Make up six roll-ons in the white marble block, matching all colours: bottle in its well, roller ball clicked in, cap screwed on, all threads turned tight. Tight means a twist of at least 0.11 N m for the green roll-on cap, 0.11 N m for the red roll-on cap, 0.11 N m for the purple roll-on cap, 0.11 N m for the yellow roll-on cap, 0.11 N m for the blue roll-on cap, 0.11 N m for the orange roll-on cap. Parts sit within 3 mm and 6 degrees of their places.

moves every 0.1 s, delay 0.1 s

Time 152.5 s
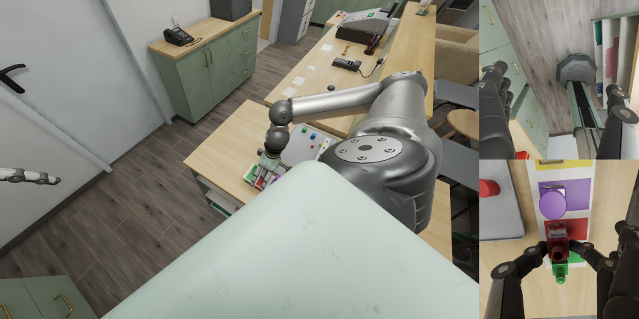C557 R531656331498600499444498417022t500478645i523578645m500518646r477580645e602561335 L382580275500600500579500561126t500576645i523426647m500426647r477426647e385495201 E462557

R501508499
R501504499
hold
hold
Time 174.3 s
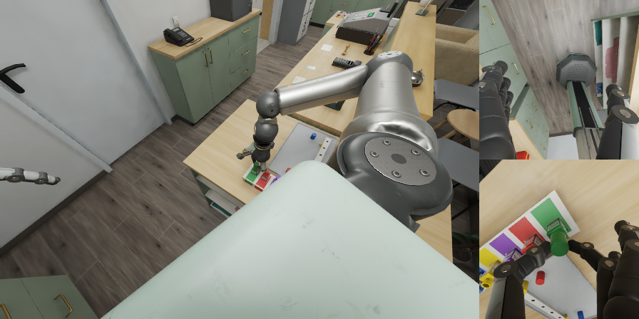C557 R521650340497600506458493591018t500482644i523578645m500517646r477578645e591554344 L382580275500600500579500561126t500576645i523426647m500426647r477426647e385495201 E462557

hold
Rt500510496m500483493
R500499499t500502499m500496499
Rt500499500m500501500
R500499499500498500500
R500498499501494501500t500499500m500501500
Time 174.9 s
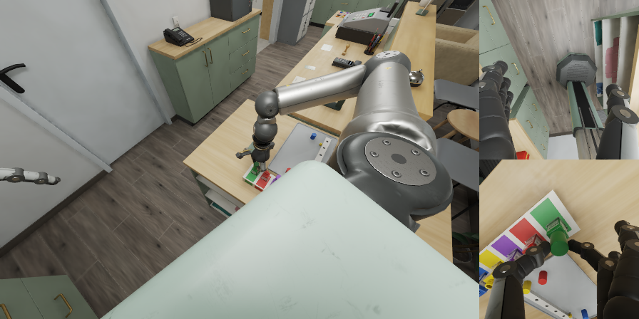C557 R521650340497600506460493591021t500480644i523578645m500518646r477578645e591554344 L382580275500600500579500561126t500576645i523426647m500426647r477426647e385495201 E462557

R500497499502487501500
R501497499501474501500t500496500m500503500
R501498499500461501500t500494500i500510495m500506500r500510495
R501499499500452501500t500494500i500514492m500505500r500516491
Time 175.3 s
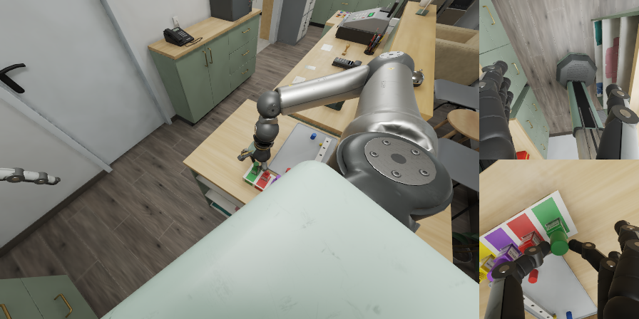C557 R520649340495600507441492580024t500479645i523578645m500520646r477578645e593553342 L382580275500600500579500561126t500576645i523426647m500426647r477426647e385495201 E462557

R500499499500447500500t500496500i500514492r500516490
R500499500500444500500i500513491r500514490e503498499
R500500500500444501500i500511492r500511492
R500500500500443501500i500509493r500507495
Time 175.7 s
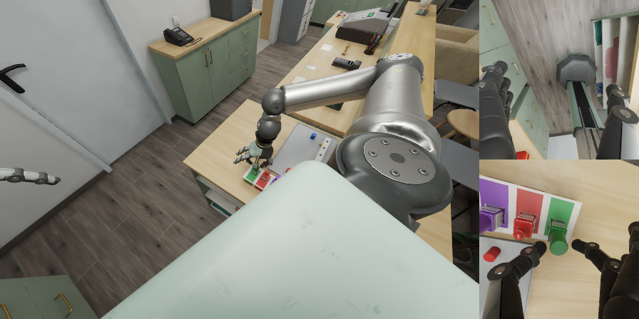C557 R520649340492600501402492516034t500473645i523592637m500525647r477594636e596553341 L382580275500600500579500561126t500576645i523426647m500426647r477426647e385495201 E462557

R500499499500444500500i500506495r500504496e494498505
R500499499500444500500i500504497
R499499500500444500500r500501499
R500500499500444500500r500502499e486497509
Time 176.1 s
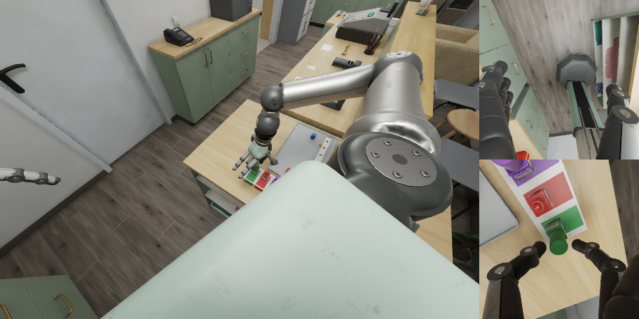C557 R520649340493600494423491436034t500473645i523602630m500525647r477601630e594553342 L382580275500600500579500561126t500576645i523426647m500426647r477426647e385495201 E462557

R500499499500444501500
R500499499500444501500
R500499499500445500500
R499499499500445500500
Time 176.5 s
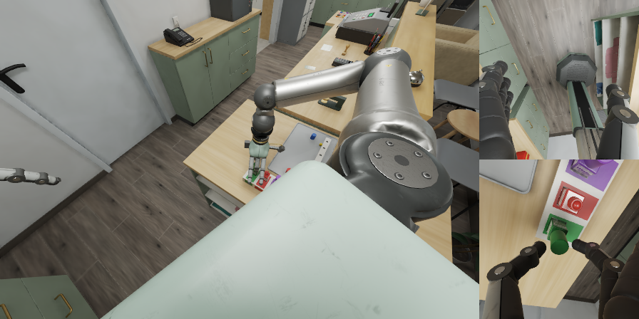C557 R520650340500600491499491400034t500473645i523603629m500525647r477603629e589552345 L382580275500600500579500561126t500576645i523426647m500426647r477426647e385495201 E462557

R499499499500445500500e485496508
R500500498500445501500e485490508
R500499498500445501500
R500499498500444500500e487494505
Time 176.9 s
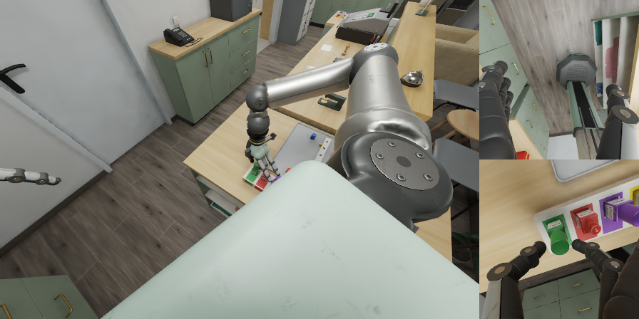C557 R520650340506600494573491432034t500473645i523603629m500525647r477603629e583550348 L382580275500600500579500561126t500576645i523426647m500426647r477426647e385495201 E462557

R500499498500444500500
R500499498500444501500
R501499498500444501500
R501499499500444501500e500497500
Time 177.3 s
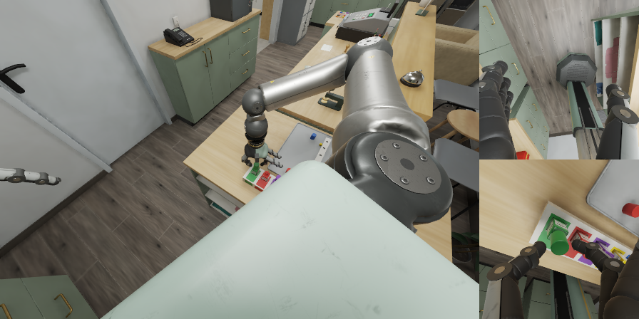C557 R520650340509600501599491510034t500473645i523603629m500525647r477603629e580549349 L382580275500600500579500561126t500576645i523426647m500426647r477426647e385495201 E462557

R501500499500444500500
R501499498500445500500
R501499498500446501500
R501499499500457501500
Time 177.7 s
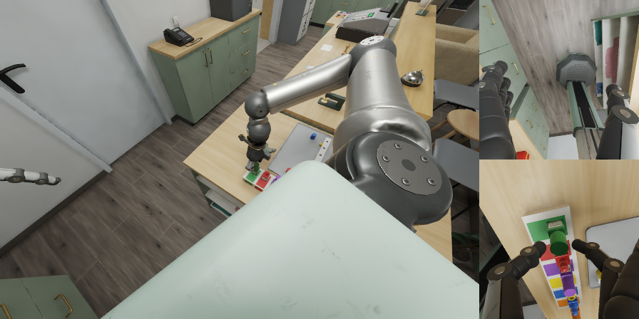C557 R520650340505600507557491582034t500473645i523603629m500525647r477603629e582548349 L382580275500600500579500561126t500576645i523426647m500426647r477426647e385495201 E462557

R501500499500470500500
R500500499500484500500
R500499499
hold
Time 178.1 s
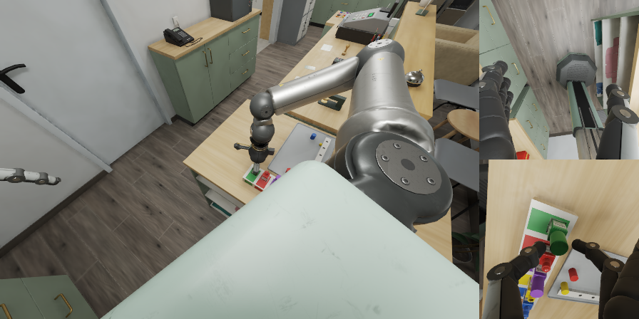C557 R520650340501600509513491599034t500473645i523603629m500525647r477603629e585549347 L382580275500600500579500561126t500576645i523426647m500426647r477426647e384495201 E462557

hold
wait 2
R501500499
R502500500
Re499497501
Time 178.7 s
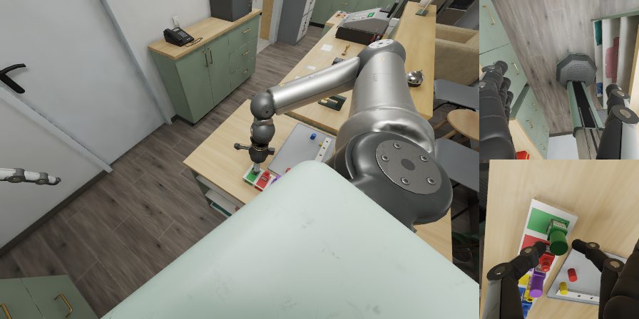C557 R520650340501600509513491599034t500473645i523603629m500525647r477603629e586549347 L382580275500600500579500561126t500576645i523426647m500426647r477426647e385495201 E462557

hold
hold
hold
R499499498t500503500m500497500
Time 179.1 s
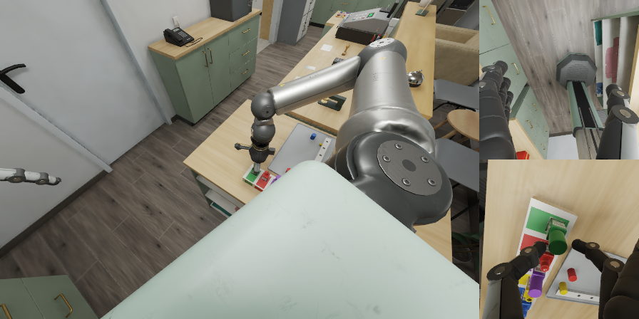C557 R521650340501600509513491599034t500473645i523603629m500525647r477603629e586549347 L382580275500600500579500561126t500576645i523426647m500426647r477426647e385495201 E462557

R499500497t500504500m500495500
Rt500504500
Rt500504500m500495500
Rt500504500m500495500
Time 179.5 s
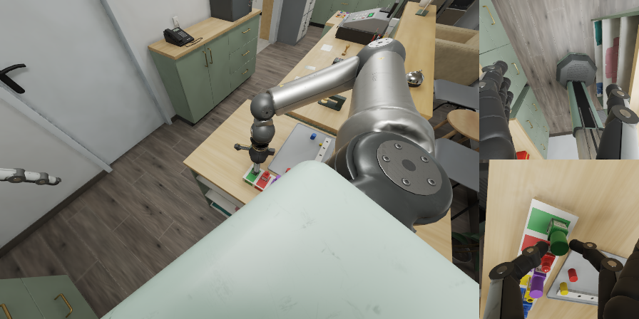C557 R521650339501600509513491599027t500476645i523603629m500521647r477603629e585549347 L382580275500600500579500561126t500576645i523426647m500426647r477426647e385495201 E462557

R500499499500502500500t500504500m500495500
R500499499500511500500t500504500m500495500
R500500499500522500500t500502499m500495498
R500500499500536500500t500508497i500497502m500485494r500497502
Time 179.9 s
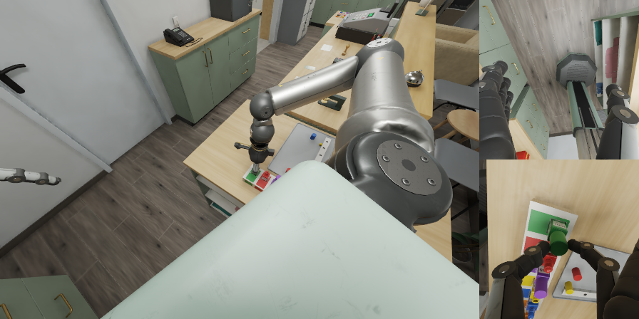C557 R520650340502600508524491597022t500479645i523603629m500518647r477603629e585549347 L382580275500600500579500561126t500576645i523426647m500426647r477426647e385495201 E462557

R500500499500548499500t500514494i500494505m500476489r500494505
R500500500500553499500t500516493i500493505m500475488r500494505e487499506
R500500500501555500500t500517494i500494505r500494505
R500499500501555500500t500516494i500494505r500494505
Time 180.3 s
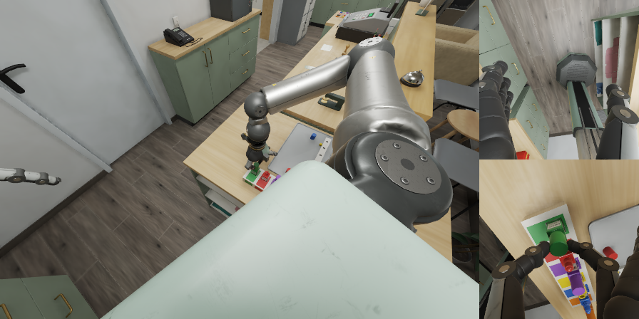C557 R520651340507600505582491556019t500480644i523597634m500517646r477598633e581549349 L382580275500600500579500561126t500576645i523426647m500426647r477426647e385495201 E462557

R500499499500554500500i500493505r500494505e496500502
R500500500500554499500r500493505
R500499500500554499500i500493504r500495503
R501499499500554500500i500493504
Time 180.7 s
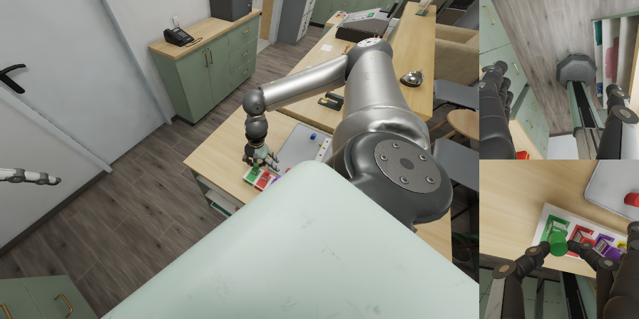C557 R520651340509600498597491477019t500480644i523590639m500517646r477590639e580549349 L382580275500600500579500561126t500576645i523426647m500426647r477426647e385495201 E462557

R501500500501555500500i500493504r500497502
R501500500501554499500i500493504r500495503e508500497
R501499499500554499500
R501499499500555500500i500496502r500498501
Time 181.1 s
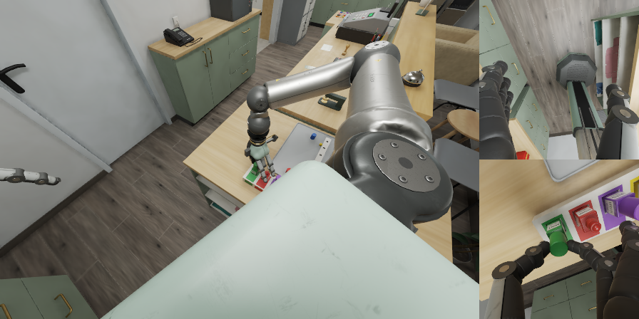C557 R520650340505600493549491413019t500480644i523582643m500517646r477586642e584550348 L382580275500600500579500561126t500576645i523426647m500426647r477426647e385495201 E462557

R501500499500554500500r500499501
R501500499500554500500e511500494
R501499499500554500500
R501499499500555499500i500498500r500503498
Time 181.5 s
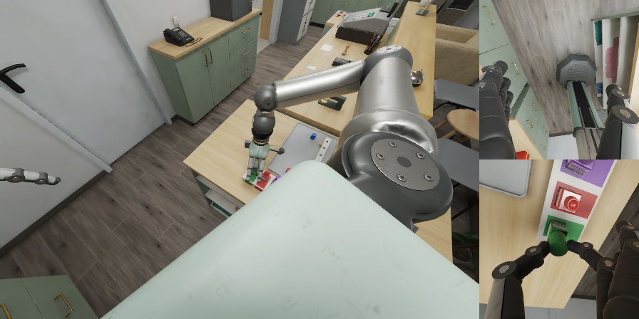C557 R520651340497600492469491405019t500480644i523579645m500517646r477585643e590551344 L382580275500600500579500561126t500576645i523426647m500426647r477426647e385495201 E462557

R501500498500555499500
R501500498501554500500
R501499498500554500500
R501499498500555500500e502500498
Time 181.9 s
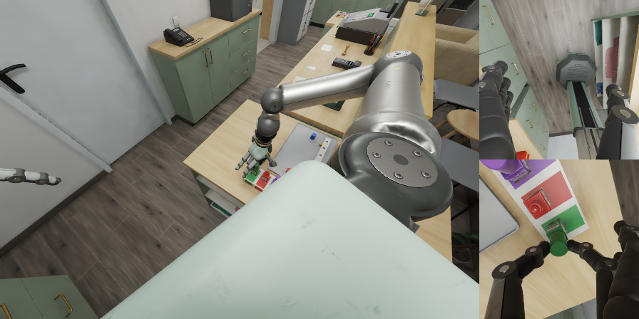C557 R521651340492600496409491459019t500480644i523577645m500517646r477586642e595553341 L382580275500600500579500561126t500576645i523426647m500426647r477426647e385495201 E462557

R500500498500554500500
R500500498500554500500
R500499498500555499500
R500499498500554499500e489498508
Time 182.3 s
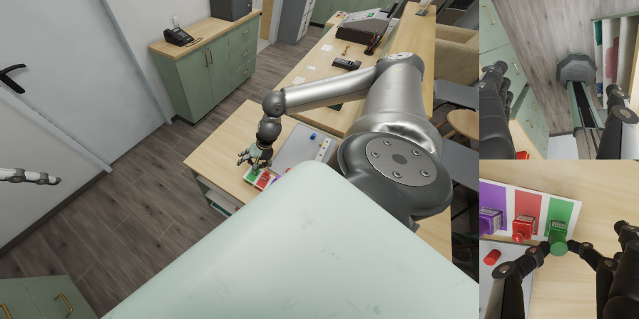C557 R521651340492600503409491540019t500480644i523577645m500517646r477586642e596553341 L382580275500600500579500561126t500576645i523426647m500426647r477426647e385495201 E462557

R500500499500552500500
R500499499500542500500
R500499498500529500500
R500499498501516500500
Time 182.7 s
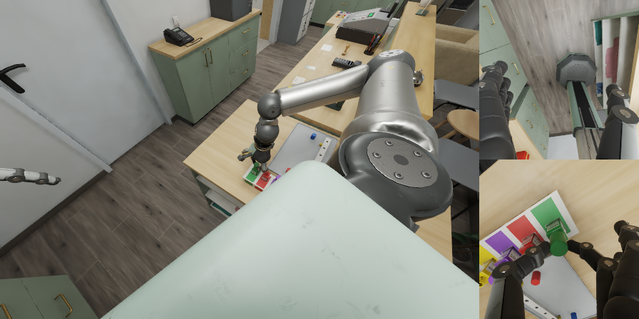C557 R521651340496600507455492589019t500480644i523577645m500517646r477586642e592553343 L382580275500600500579500561126t500576645i523426647m500426647r477426647e385495201 E462557

hold
R500499499500501500500
hold
Rt500512496m500481493
Rt500504499m500493498r500501499
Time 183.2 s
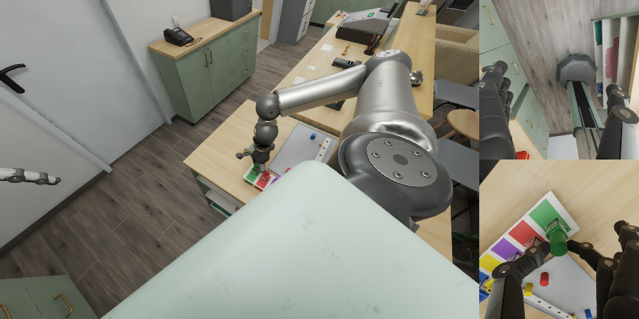C557 R521651340497600508464491593019t500480644i523577645m500517646r477586642e591553344 L382580275500600500579500561126t500576645i523426647m500426647r477426647e385495201 E462557

R500498499t500499500m500501500r500501500
hold
R501499499500499500500t500499500
R501498499500494500500m500500499
R500498499500487500500t500497500i500503499m500503500r500502499
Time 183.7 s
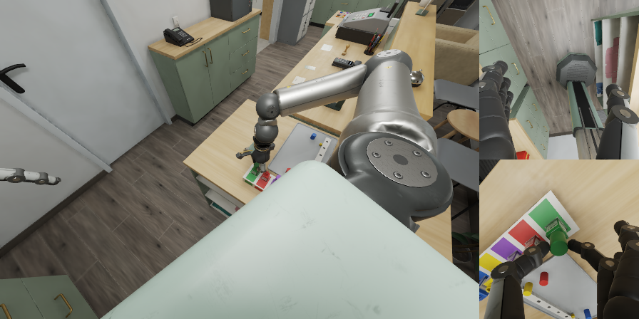C557 R521651340496600508462491592023t500478644i523577645m500519647r477586642e591553344 L382580275500600500579500561126t500576645i523426647m500426647r477426647e385495201 E462557

R500498499500475500500t500494500i500510495m500507500r500507496
R501499499500462500500t500494500i500514493r500511493
R501499499500453500500t500496500i500514492m500504500r500511492
R501499499500449501500t500499500i500513492r500507495
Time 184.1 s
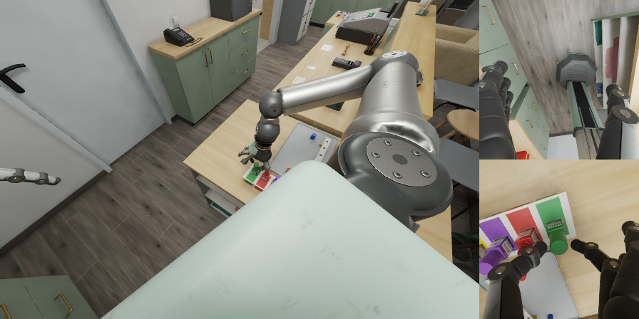C557 R521650340494600506425491566033t500473645i523588640m500525647r477592638e594553342 L382580275500600500579500561126t500576645i523426647m500426647r477426647e385495201 E462557

R500500500500446501500i500511492r500507494e504498497
R500500500500445500500i500509493r500505495
R500499500500444500500r500504496
R500499500500444500500i500503497
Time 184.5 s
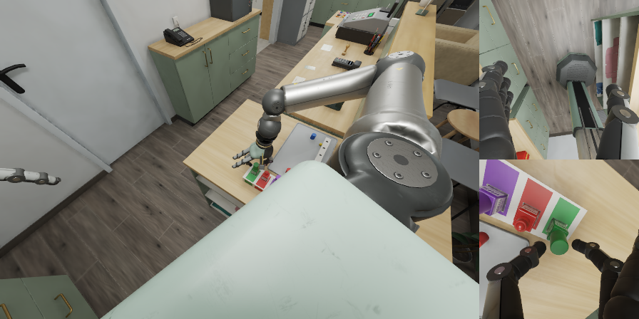C557 R521650340492600499401491490035t500473645i523600631m500525646r477598633e596552341 L382580275500600500579500561126t500576645i523426647m500426647r477426647e384495201 E462557

R500499499500445501500r500502498e491495506
R500499499500445501500
R500499500500445500500r500505496
R500499499500445500500
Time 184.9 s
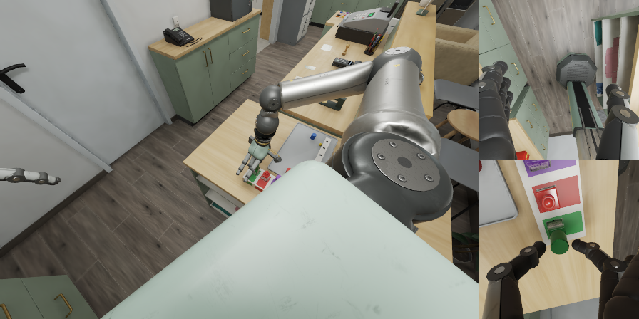C557 R521650340495600493441491420034t500473645i523602629m500525646r477597634e593551342 L382580275500600500579500561126t500576645i523426647m500426647r477426647e385495201 E462557

R499499499500445500500
R500499499500445500500
R500499499500445501500r500502498e484496509
R500500498500445501500
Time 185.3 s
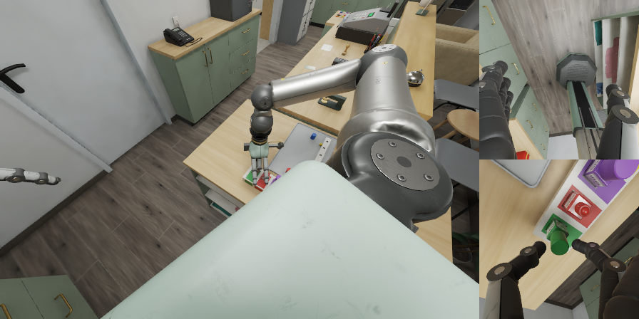C557 R521650340502600491521491403034t500473645i523602629m500525646r477601630e588551346 L382580275500600500579500561126t500576645i523426647m500426647r477426647e385495201 E462557

R499499498500446501500
R500499498500445500500r500502498
R500499499501445500500r500503497
R500500498500445501500e490496505
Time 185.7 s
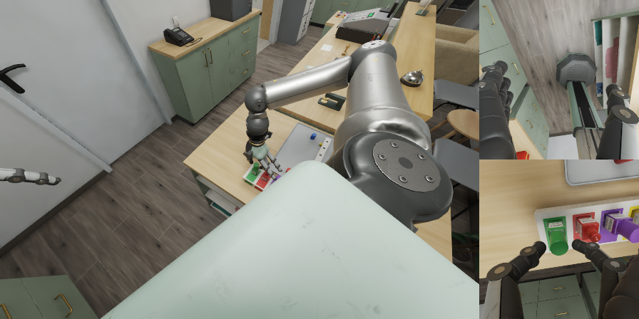C557 R520650340508600495586491450034t500473645i523602629m500525646r477600631e582550348 L382580275500600500579500561126t500576645i523426647m500426647r477426647e385495201 E462557

R500499498500445500500
R500499499500445500500
R501499498500445500500
R501499498500446501500e503498500
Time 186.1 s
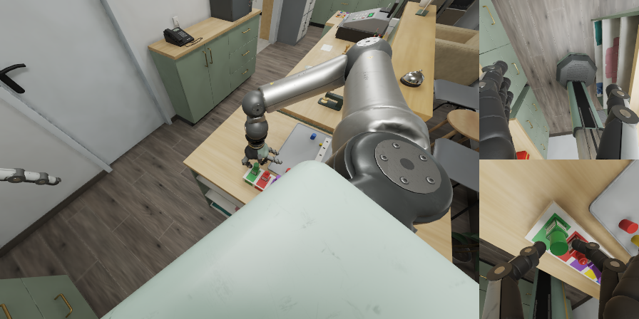C557 R520650340509600503595491531034t500473645i523602629m500525646r477601631e580549350 L382580275500600500579500561126t500576645i523426647m500426647r477426647e385495201 E462557

R501499498500446501500
R501499499500448501500
R501500498500457500500
R501500499500470500500
